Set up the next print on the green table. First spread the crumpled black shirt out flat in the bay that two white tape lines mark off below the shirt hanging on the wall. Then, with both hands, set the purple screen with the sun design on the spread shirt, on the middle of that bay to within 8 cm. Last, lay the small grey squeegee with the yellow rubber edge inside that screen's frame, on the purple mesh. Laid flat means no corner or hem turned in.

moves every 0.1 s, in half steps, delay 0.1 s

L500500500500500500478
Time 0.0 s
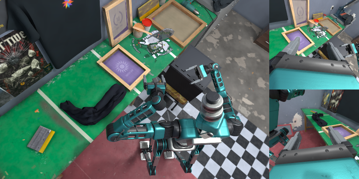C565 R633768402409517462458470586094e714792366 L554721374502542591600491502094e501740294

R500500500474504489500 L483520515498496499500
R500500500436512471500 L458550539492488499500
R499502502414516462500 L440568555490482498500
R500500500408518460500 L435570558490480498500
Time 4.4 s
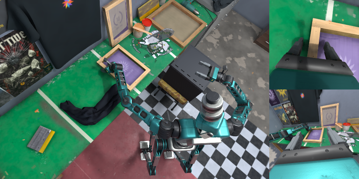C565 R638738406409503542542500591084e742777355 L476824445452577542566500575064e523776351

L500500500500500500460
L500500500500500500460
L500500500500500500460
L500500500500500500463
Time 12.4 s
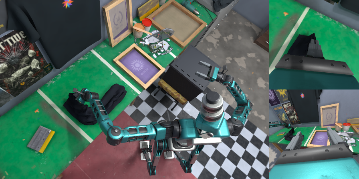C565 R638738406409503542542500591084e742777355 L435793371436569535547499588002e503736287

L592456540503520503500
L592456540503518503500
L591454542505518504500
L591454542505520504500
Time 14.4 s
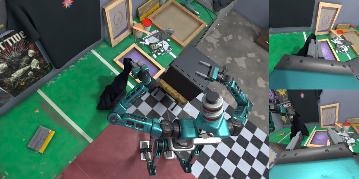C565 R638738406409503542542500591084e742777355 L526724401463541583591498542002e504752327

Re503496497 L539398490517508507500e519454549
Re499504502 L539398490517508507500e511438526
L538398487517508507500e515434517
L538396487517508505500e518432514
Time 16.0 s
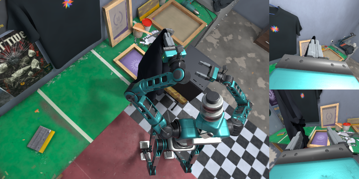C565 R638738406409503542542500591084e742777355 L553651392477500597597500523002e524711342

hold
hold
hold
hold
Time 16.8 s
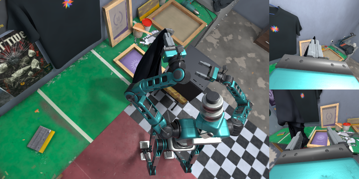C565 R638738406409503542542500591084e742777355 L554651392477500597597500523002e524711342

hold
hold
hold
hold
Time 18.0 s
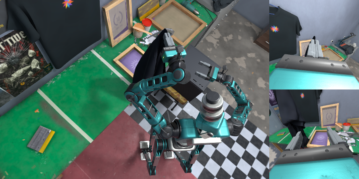C565 R638738406409503542542500591084e742777355 L554651392477500597597500523002e524711342

hold
hold
hold
hold
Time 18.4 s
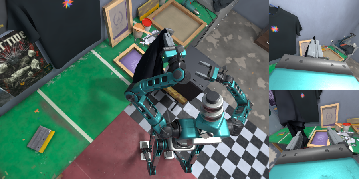C565 R638738406409503542542500591084e742777355 L554651392477500597597500523002e524711342

hold
hold
hold
hold
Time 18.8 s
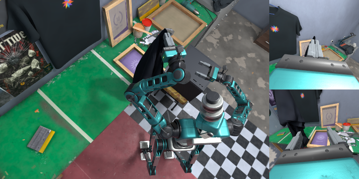C565 R638738406409503542542500591084e742777355 L554651392477500597597500523002e524711342

hold
hold
hold
hold
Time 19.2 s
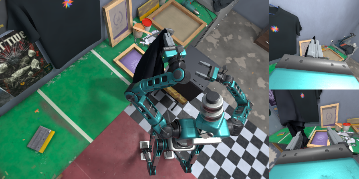C565 R638738406409503542542500591084e742777355 L554651392477500597597500523002e524711342

hold
hold
hold
hold
hold
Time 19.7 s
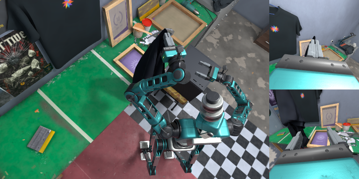C565 R638738406409503542542500591084e742777355 L554651392477500597597500523002e524711342

hold
hold
hold
hold
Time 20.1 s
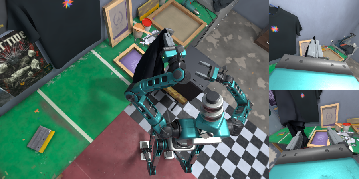C565 R638738406409503542542500591084e742777355 L554651392477500597597500523002e524711342

hold
hold
hold
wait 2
Re517474496
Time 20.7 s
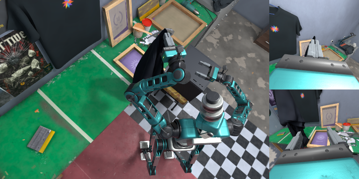C565 R638738406409503542542500591084e742777355 L554651392477500597597500523002e524711342

Re529448493
Re531444489
Re524444490
Re522446489
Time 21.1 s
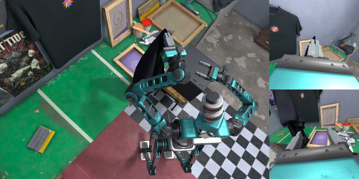C565 R638738406409503542542500591084e748765353 L554651392477500597597500523002e524711342

Re514450493
Re515452491
Re509456493
Re507460494
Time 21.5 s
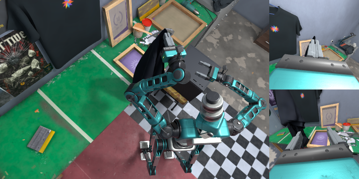C565 R638738406409503542542500591084e751755351 L554651392477500597597500523002e524711342

Re508458492 Le500500500
Re503456493
Re504458491
Re501460492
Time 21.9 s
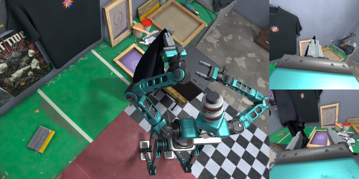C565 R638738406409503542542500591084e752745349 L554651392477500597597500523002e524711342

Re500462494 Le499498497
Re497466492
Re496470494
hold
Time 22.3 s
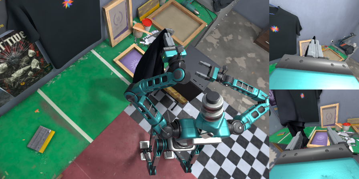C565 R638738406409503542542500591084e752739348 L554651392477500597597500523002e524711341

Re499490497 Le498500499
Re499492497
Re499490497 Le500500500
Re497488497
Re497488497
Re497486497 L500500500
R497502497e497484497
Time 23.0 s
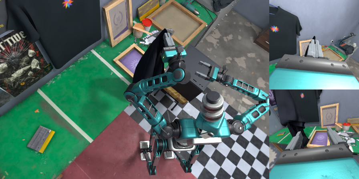C565 R638738406409503542542500591084e752737348 L554651392477500597597500523002e523710341

R473514476504500506500e485474509
R444526451507502514500e473476530
R426540437509506519500e454480554
R421550435509510519500e437490574
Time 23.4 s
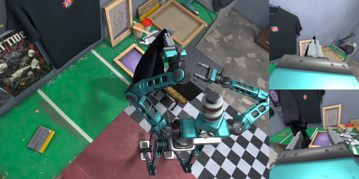C565 R633739401408498540540500592084e750734349 L554651392477500597597500523002e524711341

R430542439509506519500e429510579
R433534438509500519500e421536580
R433532438509500519500
R433532438509502519500
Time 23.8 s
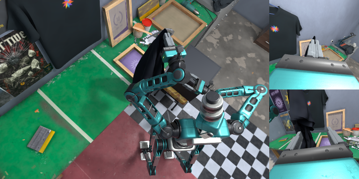C565 R614750385412480543544500590084e729739371 L554651392477500597597500523002e524711341

R433534438508502518500
R433534438508502518500
R434532436509502519500e379584530
R438532440510500517500e389576512
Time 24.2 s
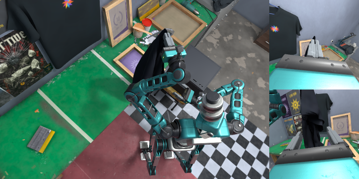C565 R599758371417465542545500589084e703757382 L554651392477500597597500523002e524711341

R460520460506500511500
R488506486
hold
hold
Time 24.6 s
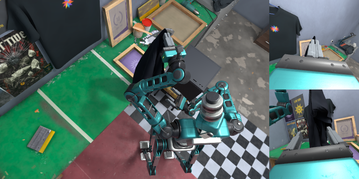C565 R592761365419458541546500589084e694764382 L554651392477500597597500523002e524711341

hold
R500500500
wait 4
R471478518
R442454535
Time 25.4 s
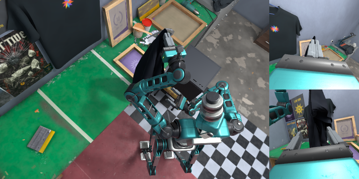C565 R592761365419458541546500589084e694764382 L554651392477500597597500523002e524711341

R435442536498498499500e461456505
R439440533e464454504
R445442527e467462501
R451446523e466464499
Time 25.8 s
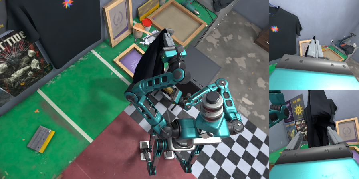C565 R577748373419458541545500589084e685754384 L554651392477500597597500523002e524711341

R459454520500500500500
R468464515
R484480508
hold
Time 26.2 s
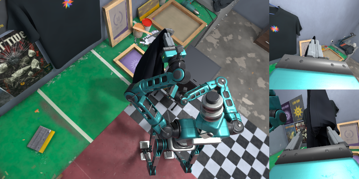C565 R569739377419458541545500589084e680749384 L553651392477500597597500523002e524711341

hold
R500500500500500500460
R500500500500500500460
R500500500500500500460
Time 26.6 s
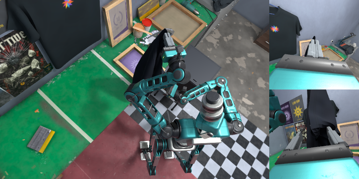C565 R569738378419458541545500589083e680749383 L554651392477500597597500523002e524711341

R500500500500500500460
R500500500500500500460
R500500500500500500460
R500500500500500500460
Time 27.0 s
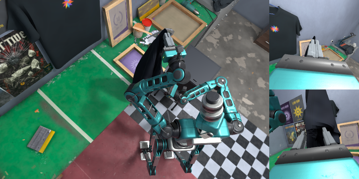C565 R569738378419458541545500589051e680749383 L554651392477500597597500523002e524711341

R500500500500500500490
R501500498500500500490
R501500498500500500490
R500500500500500500490
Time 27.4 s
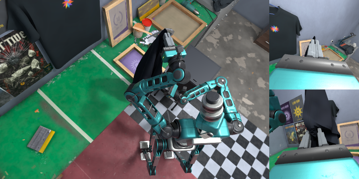C565 R569738378419458541545500589030e680749383 L554651392477500597597500523002e524711341

R500500500500500500490
R500500500500500500493
R500500500500500500490
R500500500500500500490
